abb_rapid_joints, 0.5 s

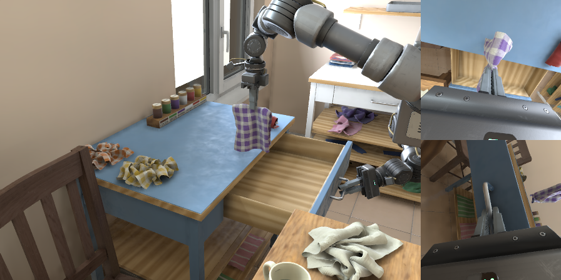R joints 9 26 -111 109 67 -11 -70, 256 -7 666, 74 62 -26, 33 0 95, 11. L joints 114 3 -116 78 -71 29 -16, 582 70 953, 0 0 -100, 0 -100 0, 3. Torso joints 654. Base. Camera 112 1179 1385, 45 -78 -43, -87 -50 -1
T_ROB_R: MoveAbsJ [9.0,26.2,-110.6,109.1,66.8,-11.3,-70.1], vmax, fine, tool0;
T_ROB_R: g_MoveTo 10.9;
T_ROB_L: MoveAbsJ [114.2,2.9,-116.5,77.5,-70.7,28.9,-16.1], vmax, fine, tool0;
T_ROB_L: g_MoveTo 2.8;
Set_torso [654.4];
Set_base [0.0,0.0,0.0];

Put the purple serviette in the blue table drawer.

T_ROB_R: MoveAbsJ [8.3,26.5,-111.1,109.5,67.0,-10.5,-70.4], vmax, fine, tool0;
T_ROB_R: g_MoveTo 0.0;
T_ROB_L: MoveAbsJ [114.1,4.0,-113.3,82.7,-70.6,26.9,-11.3], vmax, fine, tool0;
T_ROB_L: g_MoveTo 0.0;
